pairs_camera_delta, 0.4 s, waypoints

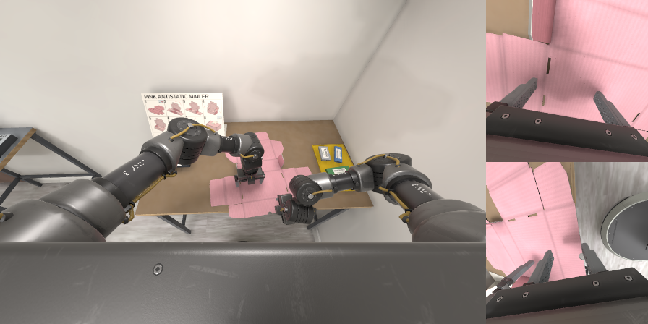R 167 201 729, -6 19 98, 16 97 -18, 54. L 31 107 819, 0 54 84, 99 -13 8, 109. Base. Head 0 57. Camera 779, 0 -54 -84

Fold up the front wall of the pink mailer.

R: position x=-2 y=+8 z=+5 rotation rx=+0.0 ry=+0.3 rz=+1.1 | L: position x=+0 y=+0 z=+0 | base forward=+0 left=+0 turn_left=+0.0
